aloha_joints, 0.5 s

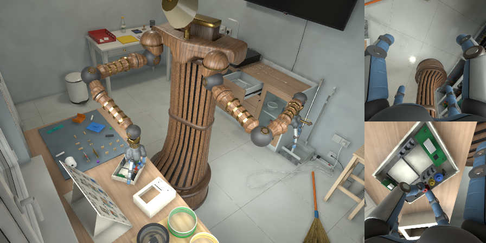R joints 15 94 -120 105 85 -60 -25, 565 41 62, 0 1 -100, -43 90 1, 9, tips 0 -14 179, 143 0 161, 0 14 180, -140 0 162. L joints 62 76 87 116 -79 -99 53, -153 714 211, 0 -1 -100, 66 75 0, 195, tips 0 110 179, 110 0 179, 0 -110 179, -110 0 179. Torso joints 346. Base. Camera 1322 837 1279, -66 -42 -62, -58 82 6
[1.079, 1.328, 1.512, 2.016, -1.377, -1.730, 0.919, 1.00, 0.000, 0.110, 0.179, 0.110, 0.000, 0.179, 0.000, -0.110, 0.179, -0.110, 0.000, 0.179, 0.261, 1.637, -2.089, 1.836, 1.486, -1.042, -0.430, 0.05, 0.000, -0.014, 0.179, 0.143, 0.000, 0.161, 0.000, 0.014, 0.180, -0.140, 0.000, 0.162, 0.346, 0.000, 0.000, 0.000]

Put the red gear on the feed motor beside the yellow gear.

[1.079, 1.327, 1.513, 2.016, -1.376, -1.730, 0.919, 1.00, 0.000, 0.110, 0.179, 0.110, 0.000, 0.179, 0.000, -0.110, 0.179, -0.110, 0.000, 0.179, 0.254, 1.633, -2.106, 1.827, 1.481, -1.026, -0.427, 0.07, 0.000, -0.016, 0.179, 0.143, 0.000, 0.161, 0.000, 0.016, 0.180, -0.140, 0.000, 0.162, 0.347, 0.000, 0.000, 0.000]
